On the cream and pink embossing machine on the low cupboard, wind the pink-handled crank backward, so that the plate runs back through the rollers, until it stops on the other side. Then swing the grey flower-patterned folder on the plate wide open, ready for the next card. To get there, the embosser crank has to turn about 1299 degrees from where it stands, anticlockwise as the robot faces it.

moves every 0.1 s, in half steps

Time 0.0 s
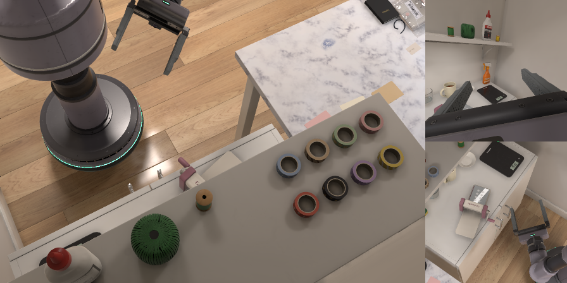C566 R471710386468507406411464528110e458633458

R500500500500500500460
R501502497500502496460
R502506495501508488460
R504512489504516474460
R506520484506526458460
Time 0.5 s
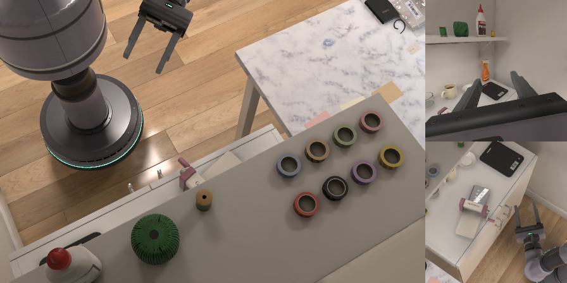C566 R471712384461514409409477536053e458634456

R506528480508530448466
R508532479509530446500
R511532480512530447500
R513534481512530447500
R513538481512530447500
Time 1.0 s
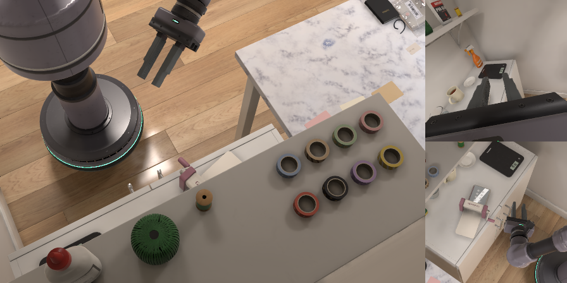C566 R474721379450545426423517562030e456634450

R515540480513530446500
R516542482513530446500
R516544482513530446500
R518548481513530446500
R519548483513530446500
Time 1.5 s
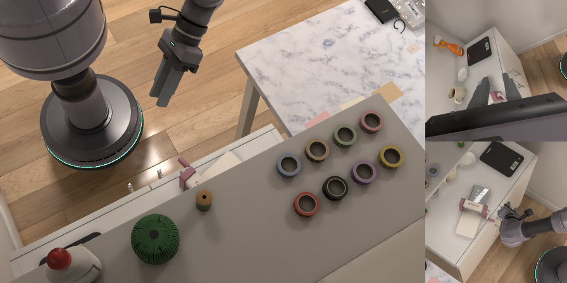C566 R479734373462575447461539583030e451633441

R519550483513530446500
R519552483513530446500
R521552482512532449500
R519554483512534449500
R519558483512534447500
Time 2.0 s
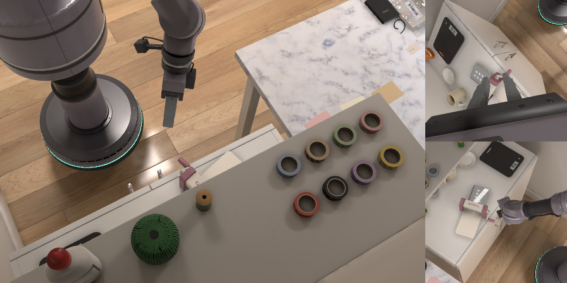C566 R485748368490593464510537592030e446633432

R519558483510534448500
R519560483508534448500
R520562485508534448500
R517564484506536449500
R514566483503536453500
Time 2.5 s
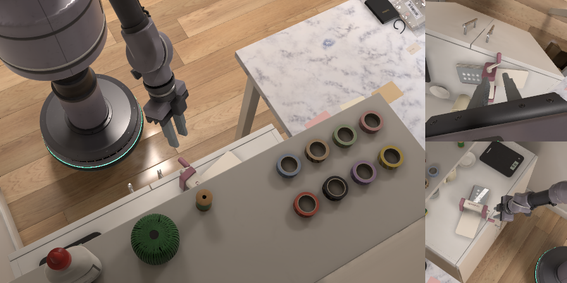C566 R490765362523592467555516582030e442638422

R514564487501532458500
R510556489497526464500
R506542493497520473500
R503528497497512484500
R500516500499504492500
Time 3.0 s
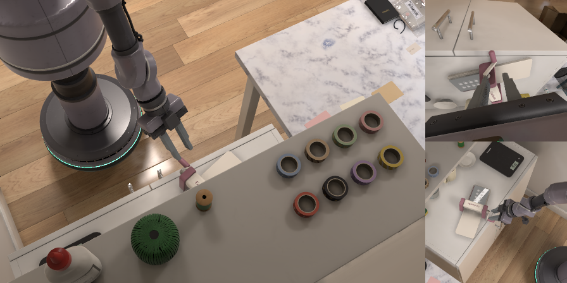C566 R493776359538583460572500569030e444648414

hold
hold
R501502502
hold
R501510502
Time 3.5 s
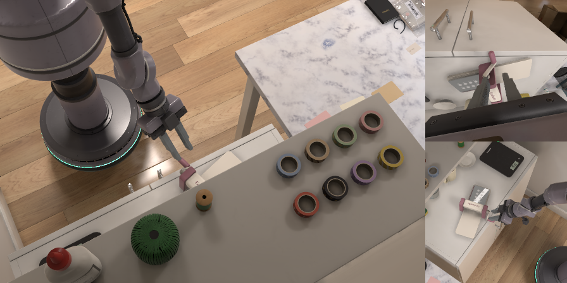C566 R493777359539583460572500570030e444648414

R500524500
R502540499
R502556499500500500497
R502562499
R500558500499500498496
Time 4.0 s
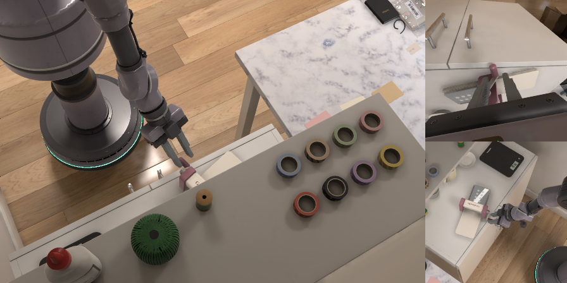C566 R493789359539583460572500570030e447658410

R500546500
R500530500
R500514500498500501497
R500504500
hold
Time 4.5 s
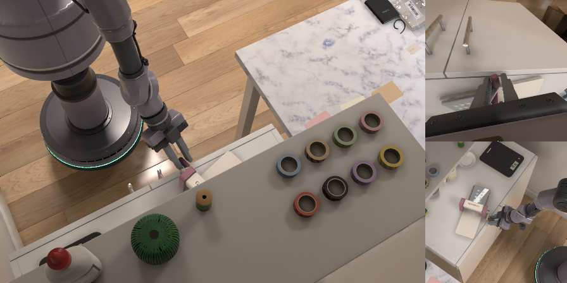C566 R493796359539583459572500570023e449665408

R500500500502500499497
hold
R500500500500500500497
R500500500
R500500500500500500497
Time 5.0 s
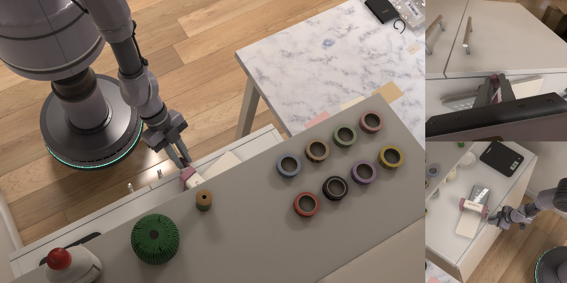C566 R493796359539583460572500570016e449665408

hold
hold
hold
R489514490
R474524476
R467520471
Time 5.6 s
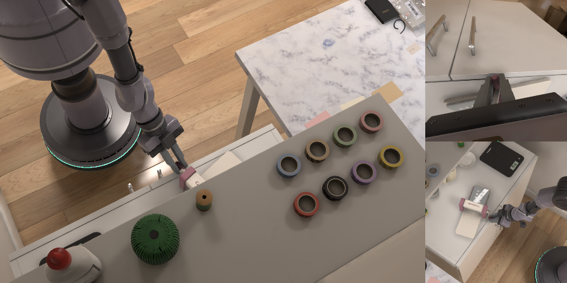C566 R490799356539583460572500570016e447667406

R467508469
R469496470
R470488472
R474480474
R478474479
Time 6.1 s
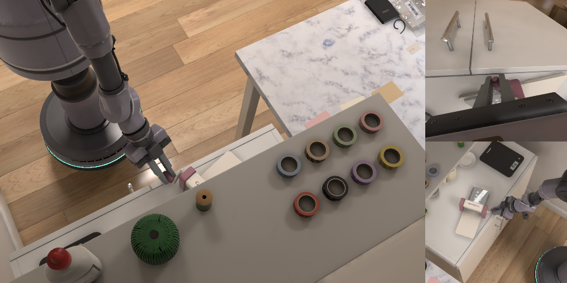C566 R482797349539583460572500570016e440667401

R484466483
R491460489
R498452496
R503448503
R511450510
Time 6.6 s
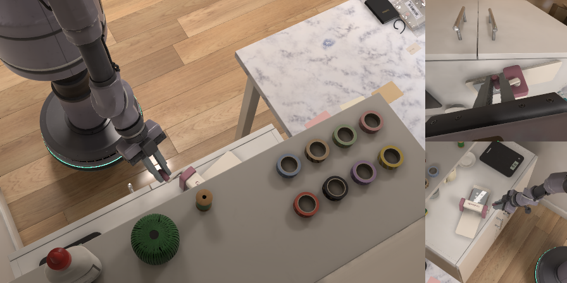C566 R480785347539583460572500569016e437657403

R518454516
R524462520
R528472525
R532482528
R533490531
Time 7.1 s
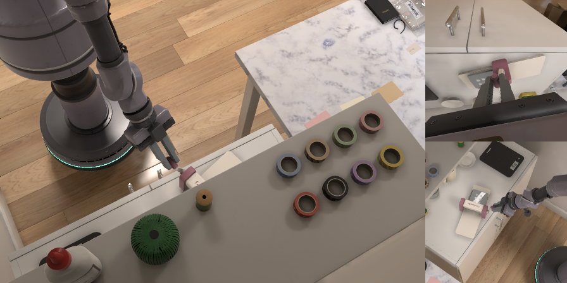C566 R486776353539583460572500569016e439649410

R533500531
R533510531
R533520529
R529526527
R524530524
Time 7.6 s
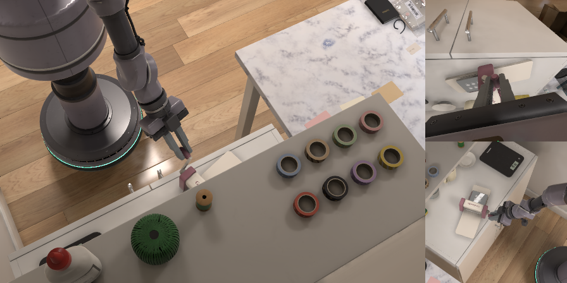C566 R494780360539583460572500569016e445651413

R520534520
R513538514
R508542508
R501546502
R494548496
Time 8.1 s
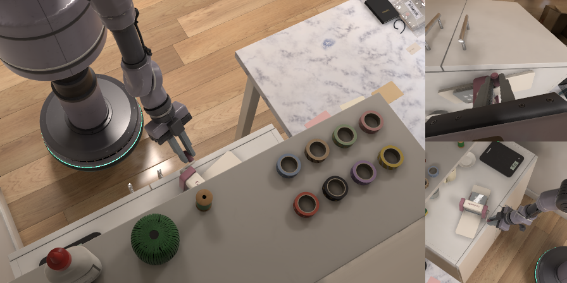C566 R496791361539583459572500569016e450660412

R489546490
R483544486
R478534479
R474524476
R470512472
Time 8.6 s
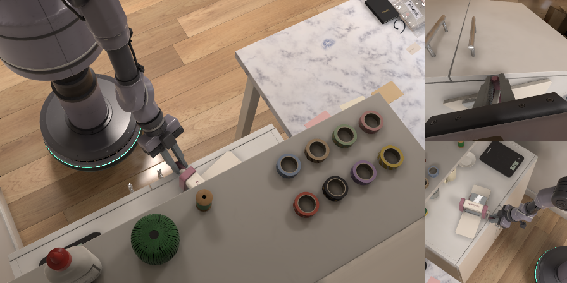C566 R490799356539583460572500569016e447668406

R467502469
R467494469
R469488470
R474482474
R480476478
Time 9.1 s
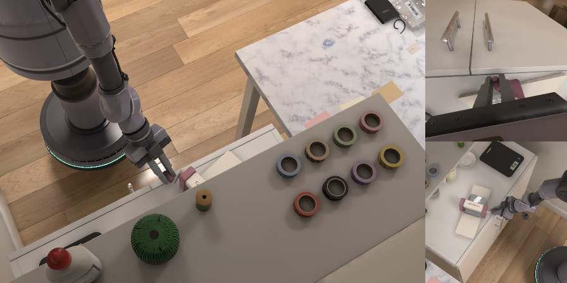C566 R482797349539583460572500570016e440667401

R484466483
R491458489
R497452497
R503448503
R511450510
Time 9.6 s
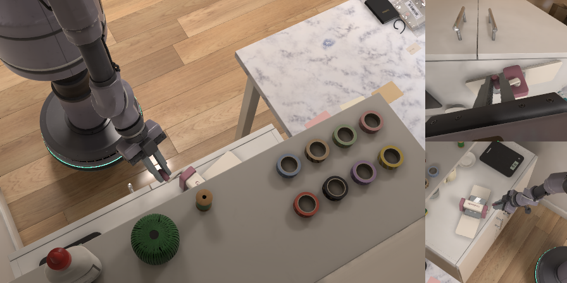C566 R480785347539583460572500569016e437657403

R518454516
R524462520
R528470525
R532480528
R530490528
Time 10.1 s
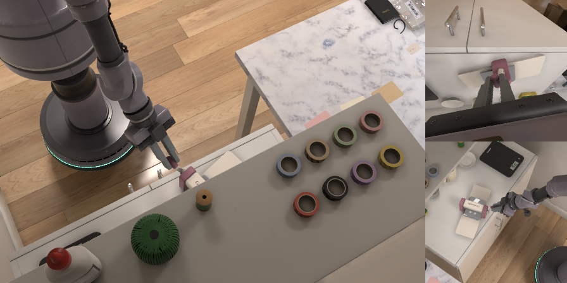C566 R486776353539583460572500569016e439649410

R520498520
R508500509
hold
hold
R513506514
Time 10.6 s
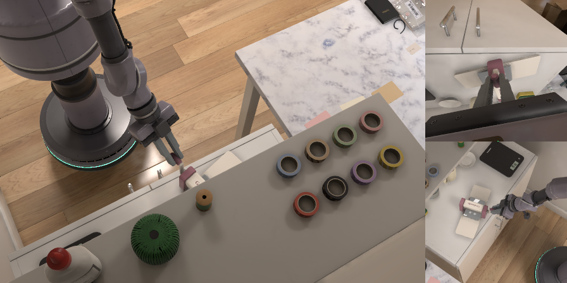C566 R488776355539583460572500569016e440648411

R526510526
R531518530
R528524529
R524530524
R520534520
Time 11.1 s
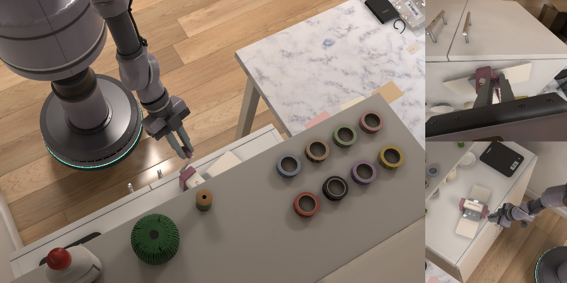C566 R495782361539583460572500569016e447652414

R513538514
R508542508
R501546502
R494548496
R490546491
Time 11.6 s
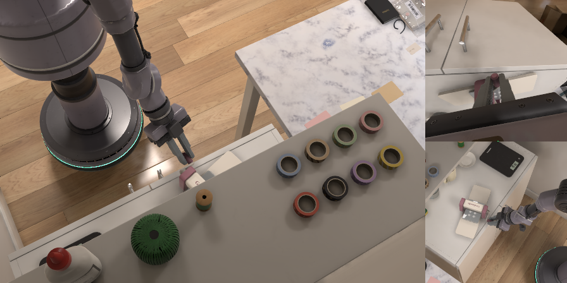C566 R495793361539582459572500569016e450662411

R483544486
R478534479
R474524474
R470512472
R468502468
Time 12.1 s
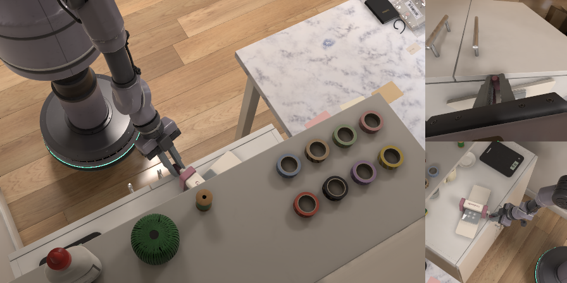C566 R488800354539583460572500569016e446668405

R469496470
R470488472
R474482474
R477474477
R484466483
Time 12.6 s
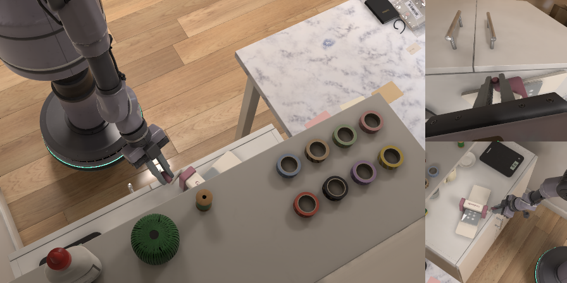C566 R481795348539583460572500569016e439665401

R492458491
R498452496
R503448503
R511450510
R517454514
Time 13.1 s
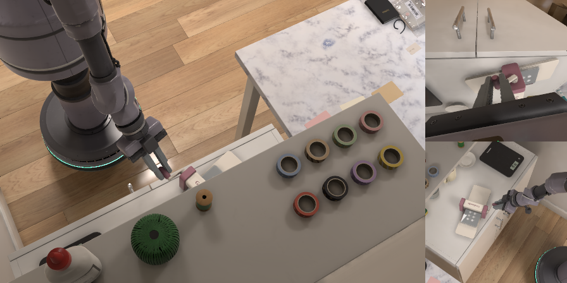C566 R481782348539583460572500569016e437655405

R524462520
R528470523
R530480528
R533490529
R533500531
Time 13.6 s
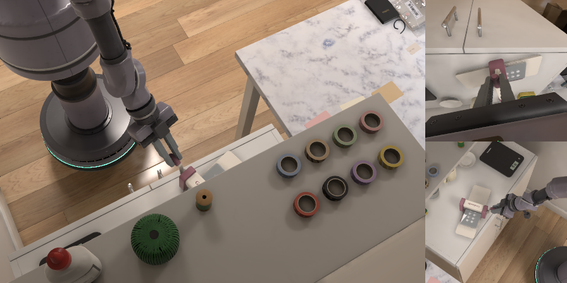C566 R487776354539583460572500569016e440648411

R533508531
R531518530
R527524527
R523530523
R520534520
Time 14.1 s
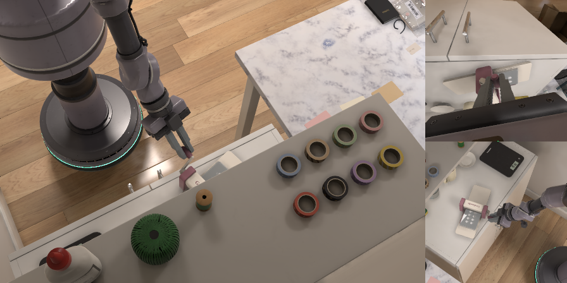C566 R495781361539583459572500569016e447652414

R513540514
R508542508
R501546502
R494548496
R490548491
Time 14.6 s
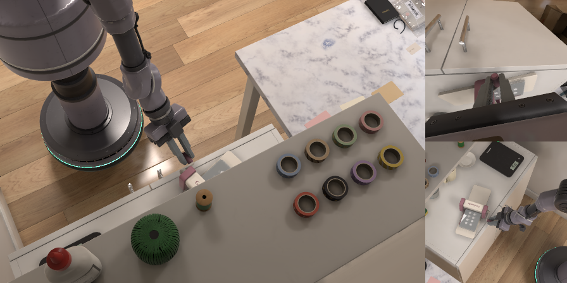C566 R495793361539582459572500569016e450662411

R483544486
R478532479
R474524476
R470512472
R467502469
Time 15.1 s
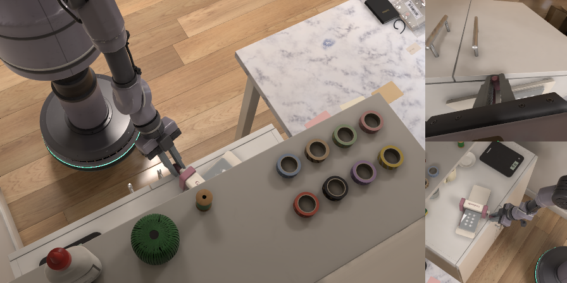C566 R488800355539583460572500569016e446668405

R467494469
R469488470
R473480473
R477474477
R484466483
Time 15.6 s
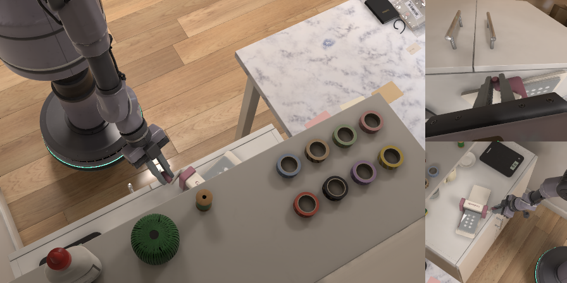C566 R481795348539583460572500570016e439665401

R492460491
R497452497
R503448503
R511450510
R518456516
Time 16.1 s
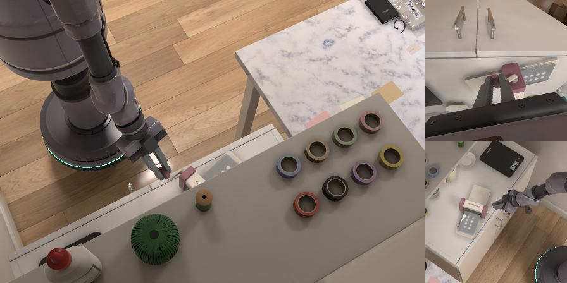C566 R481782348539583460572500569016e437655405

R525464522
R528470525
R532482528
R530490528
R522498521
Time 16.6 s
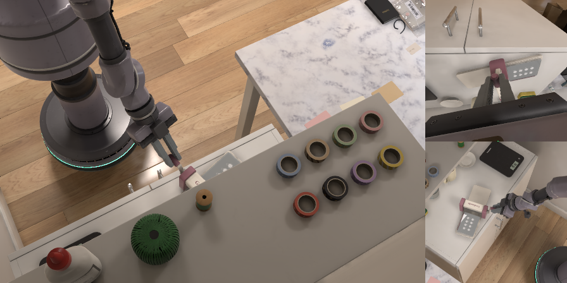C566 R487776354539583459572500569016e440648411

R515502513
hold
hold
R506502504500498500524
hold
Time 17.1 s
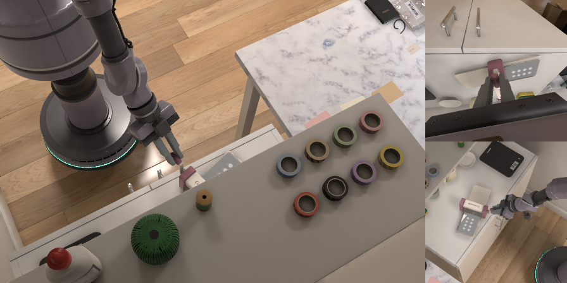C566 R488776355539583459572501569016e441648411

hold
hold
R501502502502500499500
R498500501
R498498501
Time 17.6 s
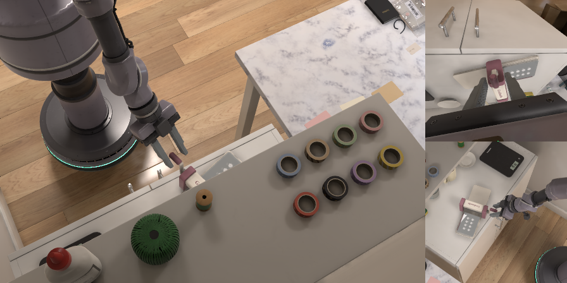C566 R489776355539583460572500570040e441648411

R492488506
R489474514
R501462537501500502500
R520466557503500503500
R547498553504500505500
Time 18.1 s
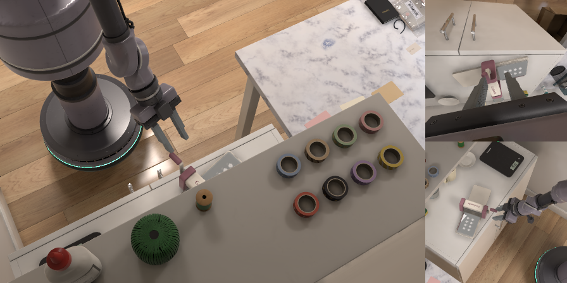C566 R491769364538584461572500570040e440641417

R565534539503500503460
R569558522503500503500
R564568507
R557574497
R552572490500500500500
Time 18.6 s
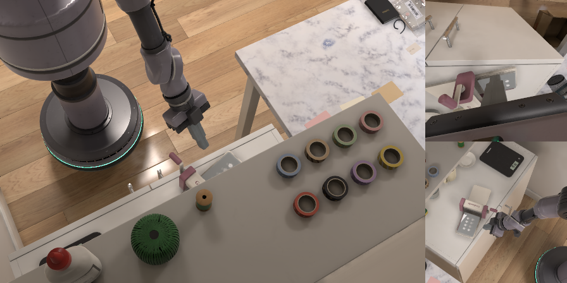C566 R506784368536586463572500569000e454655418

R537556490
R521534493
R509514496
R505504498
hold
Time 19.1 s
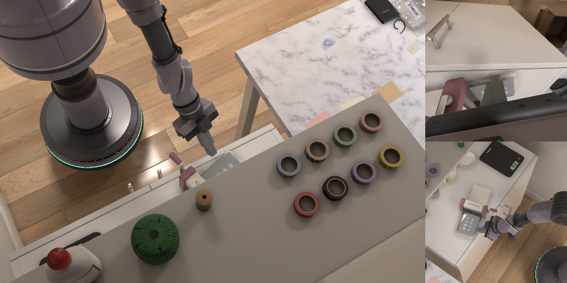C566 R512793366536586463572500569000e458665417

R500500500
R499502498
R504518494
R510532489
R512528488
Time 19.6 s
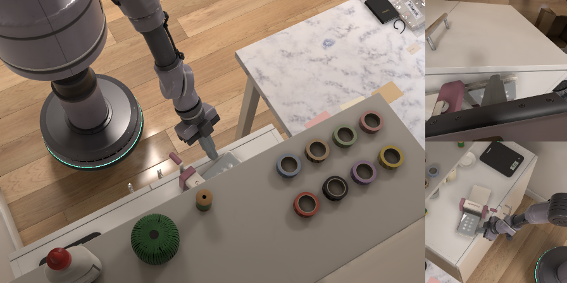C566 R514797364536586463572500569000e459669416

R509516492
R509506492
R509502492
R509496492500500500500
R506492493
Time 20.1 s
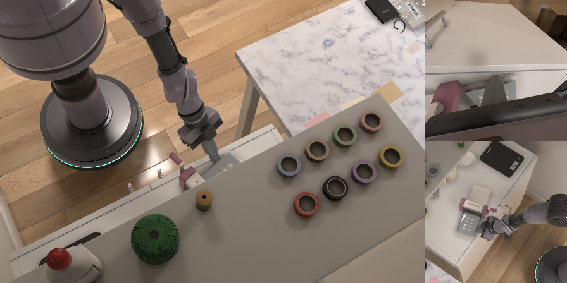C566 R515798363535586463572500569000e460672416

R506484493
R508476492
R510472489497500497500
R515466485496500495500
R524460476495500493500
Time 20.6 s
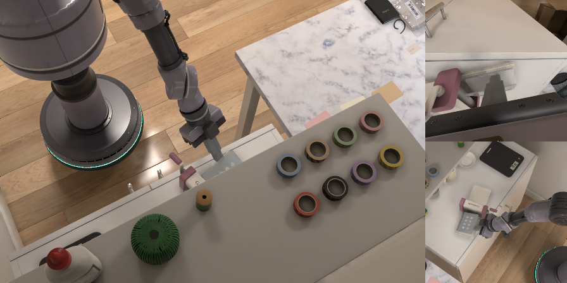C566 R517790360537584461572500569000e459667416

R530462469492500492500
R536468462490500491500
R539470459489500490500
R541476458488500488500
R542484457488500488500
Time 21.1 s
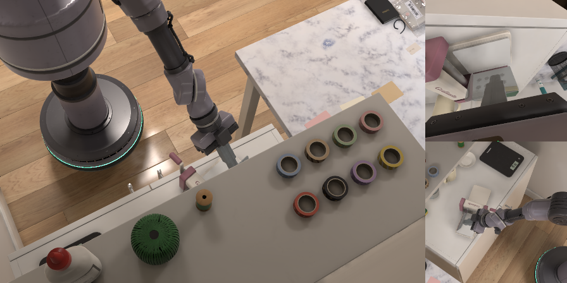C566 R527782349545577454572500569000e458669416

R540494461489500490500
R536502467490500491500
R528506475492500492500
R519508483493500494500
R509506492
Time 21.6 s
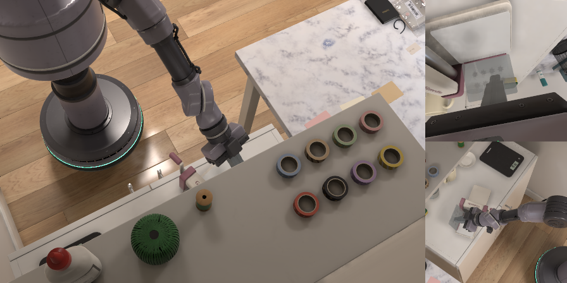C566 R535783342549570448572500569000e460678414

hold
hold
R490496511503500501500
R476488526506500504540
R458472544508500508540
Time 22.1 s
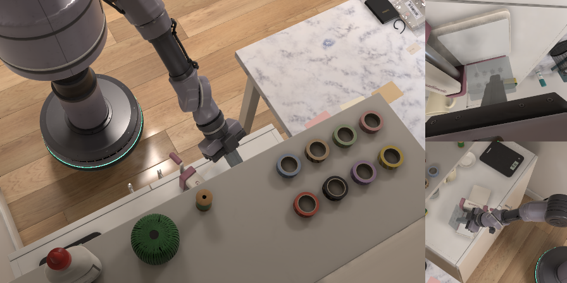C566 R531781346548572450572500569000e459674415

R443460560511500510540
R439452564512500512540
R438448562512500512540
R441446559511500510536
R445446553511500510500
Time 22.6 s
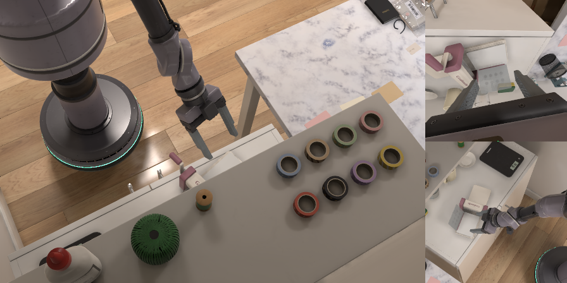C566 R516767363541580457572500569080e453649422

R460460537508500509500
R476476524
R486492513503500503500
hold
hold
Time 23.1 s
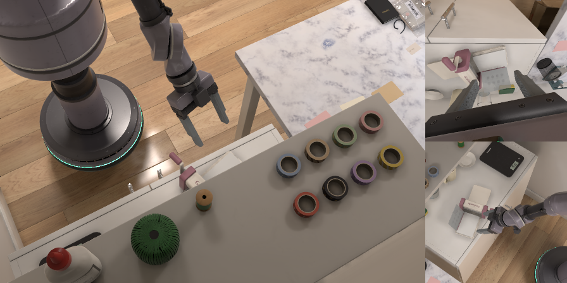C566 R511762367539583459572500569080e449641426

hold
hold
hold
hold
hold
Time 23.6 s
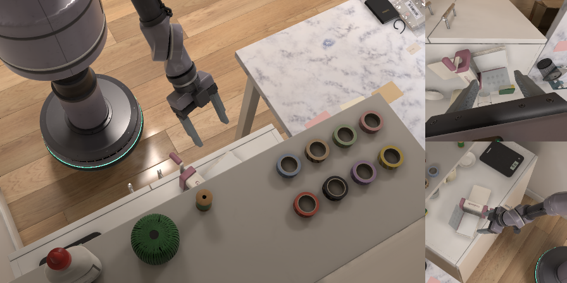C566 R511762367539583460572500569080e449641426

hold
hold
hold
hold
hold
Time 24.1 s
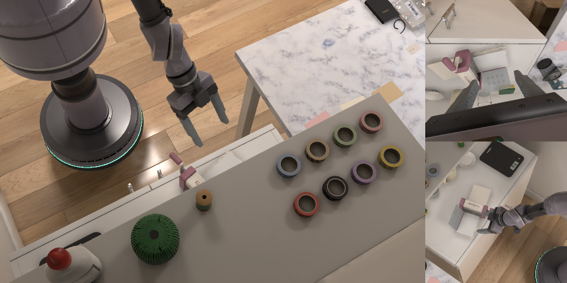C566 R511762367539583460572500569080e449641426

done
